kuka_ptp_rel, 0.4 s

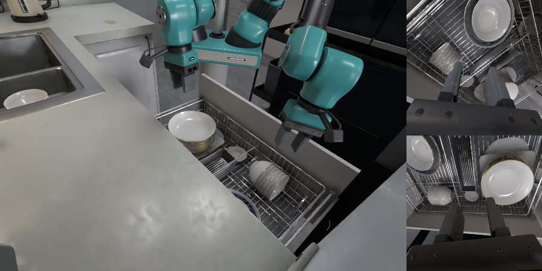R joints -21 47 102 -25 32 79, 636 -29 382, 9 14 -99, -59 -79 -16, 37. L joints 2 54 76 -12 39 8, 776 277 338, 19 -21 -96, 4 -98 22, 37. Camera 1197 105 708, -73 -8 -68, -16 98 6

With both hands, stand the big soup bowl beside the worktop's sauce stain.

R: PTP_REL {A1 -1.24, A2 9.72, A3 -8.60, A4 -3.48, A5 -4.81, A6 19.27}
R: GRIP(20.1)
L: PTP_REL {A1 3.47, A2 6.30, A3 -6.62, A4 9.29, A5 -4.48, A6 -9.67}
L: GRIP(20.1)
